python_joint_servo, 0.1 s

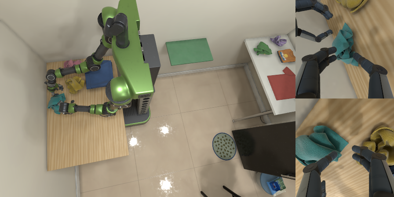R joints -7 26 65 31 -65 126, 662 -94 93, 0 0 -100, -58 -82 0, 36, tips 0 -27 146, 12 26 147, -12 26 147. L joints -11 12 83 6 -87 -34, 624 42 107, 54 -54 -64, -46 46 -76, 40, tips 0 29 146, 12 -28 147, -12 -28 147. Torso joints 728. Base. Camera 57 497 1524, -13 -27 -95, -98 17 9
right.servo_j([-0.129, 0.457, 1.131, 0.545, -1.133, 2.193])
right.gripper.move(0.036)
right.move_thumb(0.000, -0.027, 0.146)
right.move_index(0.012, 0.026, 0.147)
right.move_middle(-0.012, 0.026, 0.147)
left.servo_j([-0.195, 0.215, 1.451, 0.098, -1.522, -0.592])
left.gripper.move(0.040)
left.move_thumb(0.000, 0.029, 0.146)
left.move_index(0.012, -0.028, 0.147)
left.move_middle(-0.012, -0.028, 0.147)
torso.move(0.728)
base.move(0.000, 0.000, 0.000)

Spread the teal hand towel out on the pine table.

right.servo_j([-0.129, 0.458, 1.126, 0.546, -1.130, 2.192])
left.servo_j([-0.198, 0.214, 1.428, 0.099, -1.491, -0.592])
